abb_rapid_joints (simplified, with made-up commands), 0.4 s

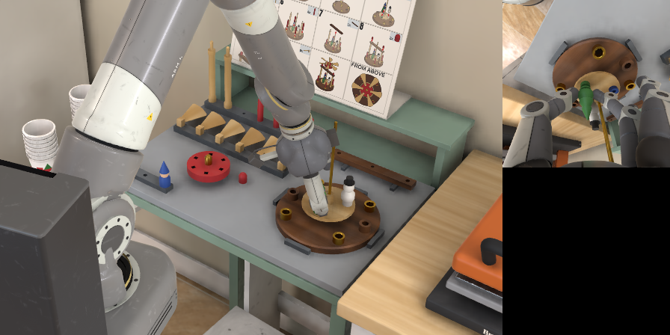R joints 17 34 1 116 -38 22 -17, 576 -194 100, 19 -23 -96, 90 44 8, 22, tips 0 -25 176, 30 96 176, 0 20 178, -30 94 177. Torso joints 791. Camera -658 -502 1095, 76 28 -59, 35 -94 2
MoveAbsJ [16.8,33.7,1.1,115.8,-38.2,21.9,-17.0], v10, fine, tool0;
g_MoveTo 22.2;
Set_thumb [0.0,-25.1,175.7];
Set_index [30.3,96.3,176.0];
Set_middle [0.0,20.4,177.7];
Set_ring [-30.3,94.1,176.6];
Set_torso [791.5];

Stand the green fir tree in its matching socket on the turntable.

MoveAbsJ [16.4,34.4,0.6,115.8,-38.3,21.1,-16.4], v20, fine, tool0;
g_MoveTo 7.5;
Set_thumb [0.0,-17.6,173.0];
Set_index [30.3,96.0,176.2];
Set_middle [0.0,10.1,174.4];
Set_ring [-30.3,94.0,176.6];
